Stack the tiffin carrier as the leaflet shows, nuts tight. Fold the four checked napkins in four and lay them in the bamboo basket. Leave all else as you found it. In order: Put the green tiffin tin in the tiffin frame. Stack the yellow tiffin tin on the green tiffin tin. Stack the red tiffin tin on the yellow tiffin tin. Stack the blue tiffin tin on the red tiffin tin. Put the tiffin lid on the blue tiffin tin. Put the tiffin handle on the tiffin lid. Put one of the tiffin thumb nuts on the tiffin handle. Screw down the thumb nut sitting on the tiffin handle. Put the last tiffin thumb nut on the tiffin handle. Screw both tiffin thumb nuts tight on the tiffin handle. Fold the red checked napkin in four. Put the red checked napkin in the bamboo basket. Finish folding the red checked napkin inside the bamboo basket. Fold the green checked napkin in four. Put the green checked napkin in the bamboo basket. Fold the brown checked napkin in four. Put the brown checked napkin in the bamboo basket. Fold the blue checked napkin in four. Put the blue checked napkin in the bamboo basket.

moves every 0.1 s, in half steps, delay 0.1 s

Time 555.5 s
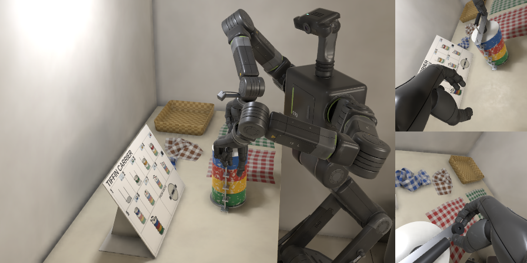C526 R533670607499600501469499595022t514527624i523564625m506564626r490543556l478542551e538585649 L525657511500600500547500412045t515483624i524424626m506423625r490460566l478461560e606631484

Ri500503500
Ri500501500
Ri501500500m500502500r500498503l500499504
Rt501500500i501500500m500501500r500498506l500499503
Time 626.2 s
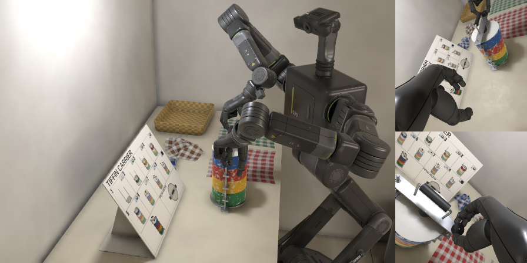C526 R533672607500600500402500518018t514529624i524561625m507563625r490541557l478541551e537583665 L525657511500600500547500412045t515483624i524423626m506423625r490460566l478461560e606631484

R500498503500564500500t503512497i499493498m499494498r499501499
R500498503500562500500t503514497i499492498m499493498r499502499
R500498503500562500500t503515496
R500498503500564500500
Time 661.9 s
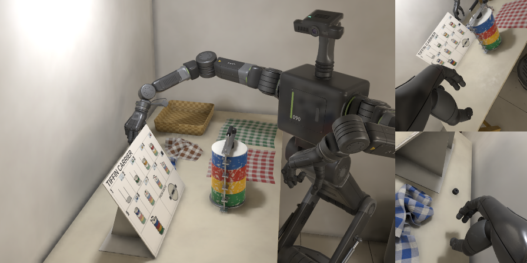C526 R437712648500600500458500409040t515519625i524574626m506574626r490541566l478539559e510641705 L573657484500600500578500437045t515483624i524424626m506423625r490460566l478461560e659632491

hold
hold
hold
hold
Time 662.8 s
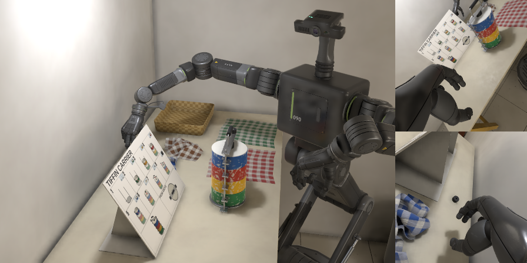C526 R435712642500600500460500409041t515519625i524575626m506575626r490541566l478539559e505641699 L576657484500600500579500438045t515483624i524423626m506423625r490460566l478461560e661632491

R479514447500498500500e470516452
R479516447500498500500
R481516448
R482518449
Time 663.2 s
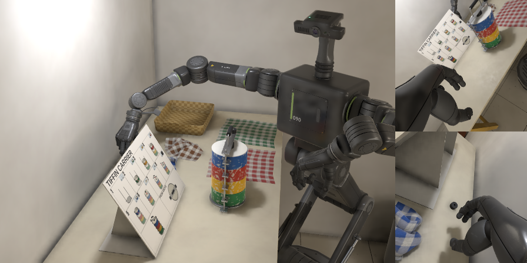C526 R430716632500600500461500408042t515519625i524575626m506575626r490541566l478539559e500643689 L575657484500600500579500438045t515483624i524423626m506423625r490460566l478461560e661632491

R484520450500498500500
R485522452
R487522453500496503500
R490524453
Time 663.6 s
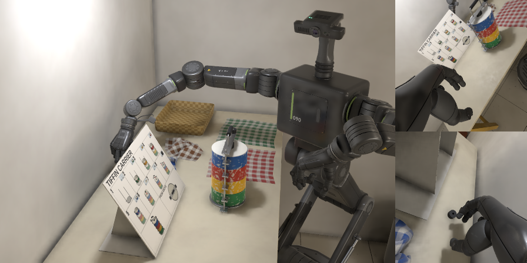C526 R426720622501600500462500407042t515519625i524575626m506575626r490541566l478539559e496646679 L575657484500600500579500438045t515483624i524423626m506423625r490460566l478461560e661632491

R491526454
R493528455500500500500
R495526465
R497520475
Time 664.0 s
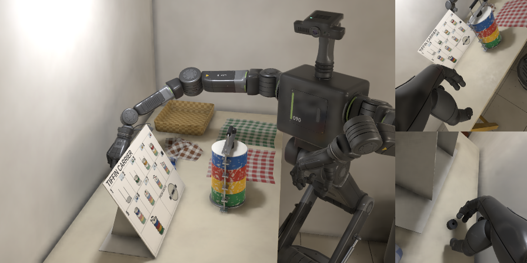C526 R424726613500600500463500407042t515519625i524575626m506575626r490541566l478539559e494651670 L576657484500600500579500438045t515483624i524423626m506423625r490460566l478461560e661632491

hold
hold
hold
hold
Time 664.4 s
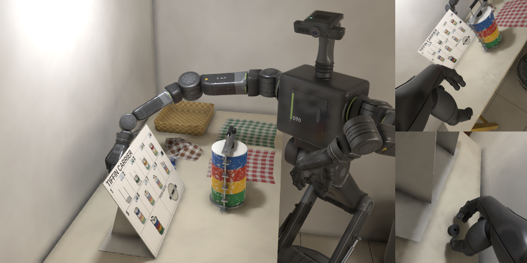C526 R424728611500600500463500407042t515519625i524575626m506575626r490541566l478539559e494652668 L576657484500600500579500438045t515483624i524423626m506423625r490460566l478461560e661632491

hold
R501498498
R503496497
hold
R503496500
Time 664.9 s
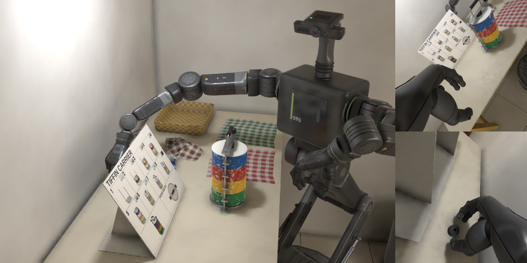C526 R424728610500600500463500407042t515519625i524575626m506575626r490541566l478539559e494652668 L576657483500600500579500438045t515483624i524424626m506423625r490460566l478461560e661632491

hold
hold
R502504501
R500510500
R500518500
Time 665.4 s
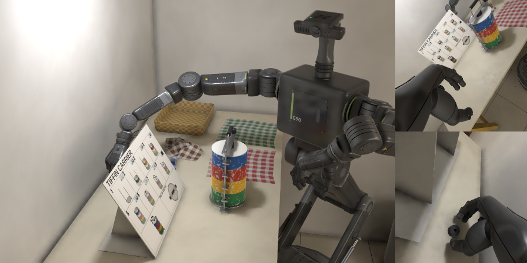C526 R424729610500600500463500407042t515519625i524575626m506575626r490541566l478539559e494653667 L576657484500600500579500438045t515483624i524423626m506423625r490460566l478461560e661632491

R499522502
R499520502
R499514502
hold
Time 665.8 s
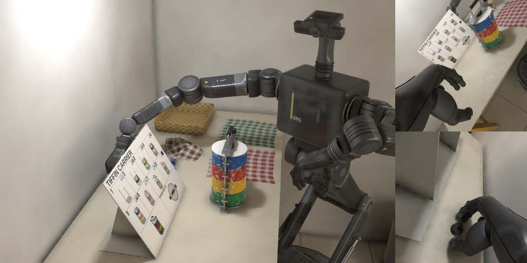C526 R423733610500600500463500407042t515519625i524575626m506575626r490541566l478539559e494656665 L576657483500600500579500438045t515483624i524423626m506423625r490460566l478461560e661632491

hold
hold
Rt500503500i500496500m500497500
Rt500506500i500494500m500494500
Ri500494500
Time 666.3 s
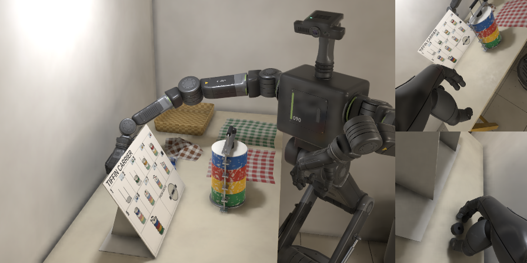C526 R423733610500600500463500407036t515521625i524572626m506573626r490541566l478539559e494656665 L576657484500600500579500438045t515483624i524423626m506423625r490460566l478461560e661632491

Rt500505500i500494500m500494500
Rt500505500i500494500m500494500
Rt500505500i500494500m500494500
Rt500505500i500494500m500494500
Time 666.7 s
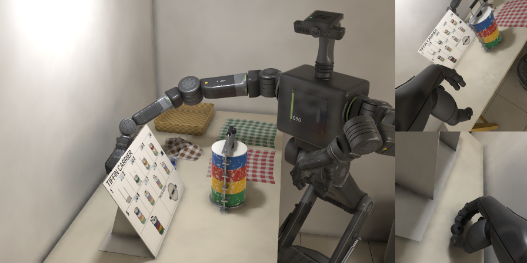C526 R423733610500600500463500407023t515527625i524565626m506565626r490541566l478539559e494656665 L576657483500600500579500438045t515483624i524423626m506423625r490460566l478461560e661632491

Rt500505500i500494500m500494500
Rt500501499i500498499m500499499
Rt501507498i499497498m500498498r500500499
Rt501513496i499495498m500496497r500500497l501500497
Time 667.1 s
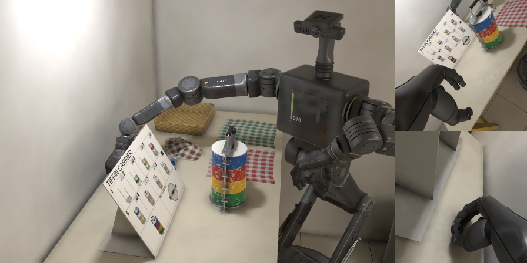C526 R423733610500600500463500407020t515527625i524562625m506563625r490541566l478539559e494656665 L576657483500600500579500438045t515483624i524423626m506423625r490460566l478461560e661632491

Rt501516495i499493498m500494497
Rt501515496r500500497
Rm500493498r500500497l501501498
Rl501501498
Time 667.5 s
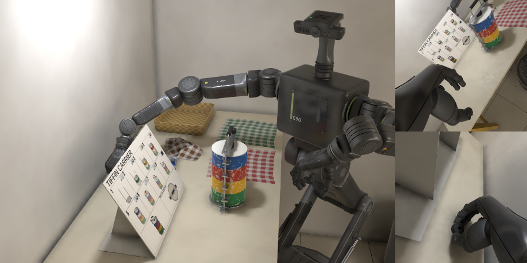C526 R423733610500600500463500407018t515530624i524562625m507563625r490541562l479540556e494656665 L576657483500600500579500438045t515483624i524423626m506423625r490460566l478461560e661632491

Rr500500497l500500498
Rm499493497r500500497l500500498
hold
R502488504r500501497l500501498
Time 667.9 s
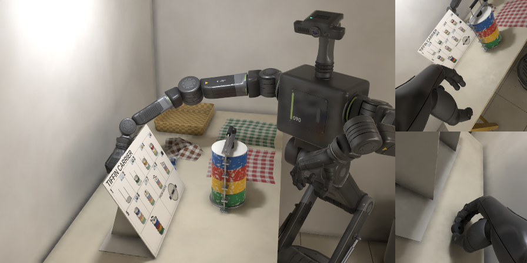C526 R423733610500600500463500407018t515529624i524562625m506563625r490540559l479540554e494656665 L576657484500600500579500438045t515483624i524423626m506423625r490460566l478461560e661632491

R504468508
R508454528
R518448554r499501499l500501498
R526452578
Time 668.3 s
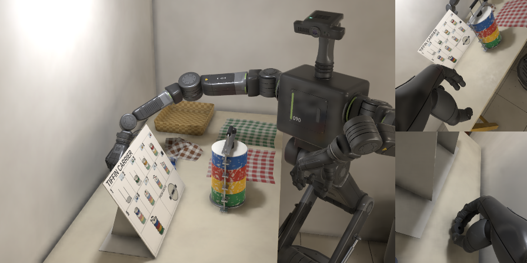C526 R424726615500600500463500407018t515529624i524562625m506563625r490541557l478541552e495651673 L576657483500600500579500438045t515483624i524423626m506423625r490460566l478461560e661632491

R536454586
R545452581r500501499
R553444571500502500500
R559438561
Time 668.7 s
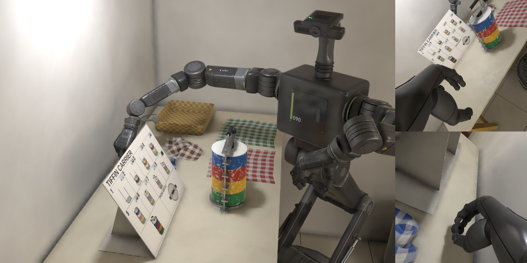C526 R432717631499600500463500407018t515529624i524562625m506563625r490543556l478542551e502645693 L576657484500600500579500438045t515483624i524423626m506423625r490460566l478461560e661632491

R564436555500504497500
R569434549
R571432543500502500500
R570430531500504500500
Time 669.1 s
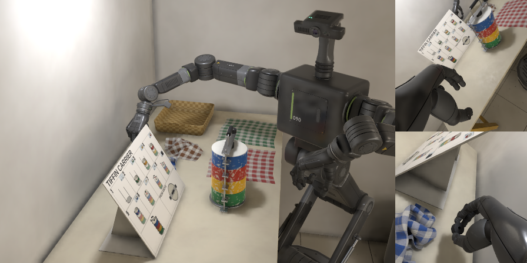C526 R445705641500600500461500408018t515529624i524562625m506563625r490543556l478542550e513644710 L576657484500600500579500438045t515483624i524423626m506423625r490460566l478461560e661632491

R569430520500506500500
R569428504501506498500
R570426493501508498500
R574422483500508497500
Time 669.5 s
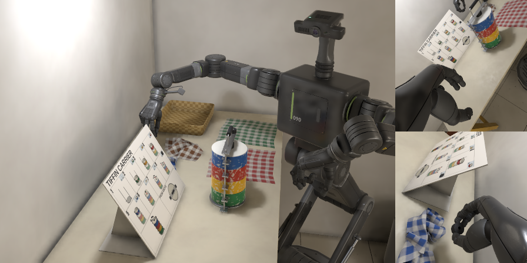C526 R459691643499600500457500410018t515529624i524562625m506563625r490543556l478542550e523646719 L576657484500600500579500438045t515483624i524423626m506423625r490460566l478461560e661632491

R575422478498508499500
R574420470500508500500
R574422463501510498500
R571428457501510498500
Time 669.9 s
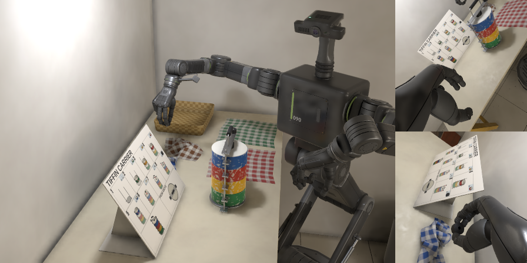C526 R473676638499600500451500413018t515529624i524562625m506563625r490543556l478542550e526647721 L576656484500600500579500438045t515483624i524424626m506423625r490460566l478461560e661632491

R568432452500508497500
R563438448500508500500
R559444447500508500500
R551454444500508500500
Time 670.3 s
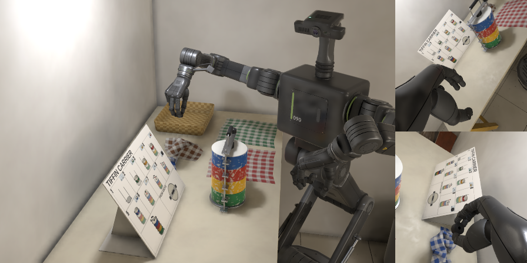C526 R485664628499600500446500416018t515529624i524562625m506563625r490543556l478542550e522644718 L576657484500600500579500438045t515483624i524423626m506423625r490460566l478461560e661632491

R546460437500510497500
R544464427500510497500
R541464418498510499500e445452434 Le499500502
R541466409500508500500e444442423
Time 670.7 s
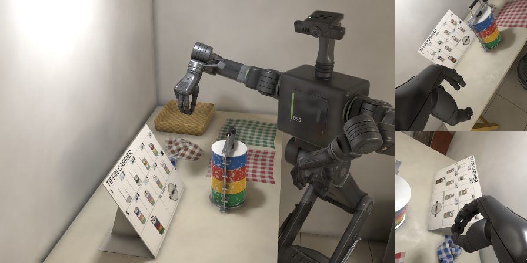C526 R494657615500600500440500420018t515529624i524562625m506563625r490543556l478542550e511638707 L576657484500600500579500438045t515483624i524423626m506423625r490460566l478461560e661632491

R539468405500510500500
R540474404500510500500
R541474399500510500500
R543480403500510500500
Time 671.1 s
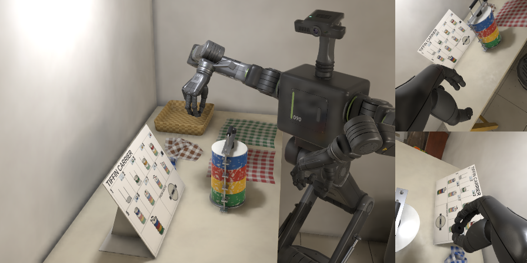C526 R502651596500600500435500424018t515529624i524562625m506563625r490543556l478542550e501626688 L576657483500600500579500438045t515483624i524423626m506423625r490460566l478461560e661632491

R545484407498510499500e477446396
R548492416498510499500
R554502425499508502500
R563516433499506502500
